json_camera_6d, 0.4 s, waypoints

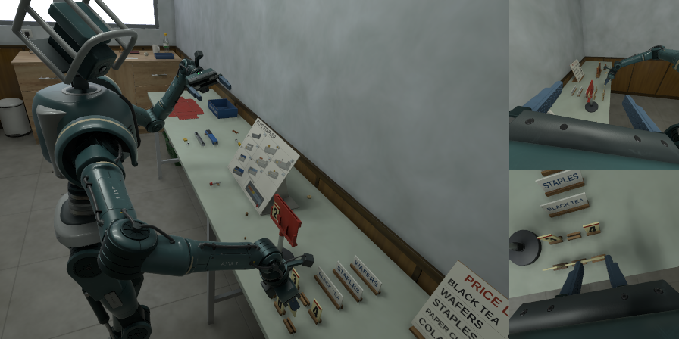R 95 343 859, 34 71 62, 40 48 -78, 40. L -145 -280 1161, 55 60 -58, -83 42 -36, 110. Base. Camera 1658, 7 -86 -50
{"right": {"position": [0.095, 0.343, 0.859], "rotation": [0.851, -0.511, 0.119, 0.400, 0.485, -0.778], "gripper": 0.040}, "left": {"position": [-0.145, -0.280, 1.161], "rotation": [-0.033, -0.684, -0.728, -0.833, 0.421, -0.358], "gripper": 0.110}, "base": [0.000, 0.000, 0.000]}

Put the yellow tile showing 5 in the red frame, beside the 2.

{"right": {"position": [0.070, 0.202, 0.909], "rotation": [0.849, -0.524, 0.065, 0.393, 0.546, -0.740], "gripper": 0.038}, "left": {"position": [-0.145, -0.280, 1.161], "rotation": [-0.033, -0.685, -0.728, -0.833, 0.421, -0.358], "gripper": 0.110}, "base": [0.000, 0.000, 0.000]}
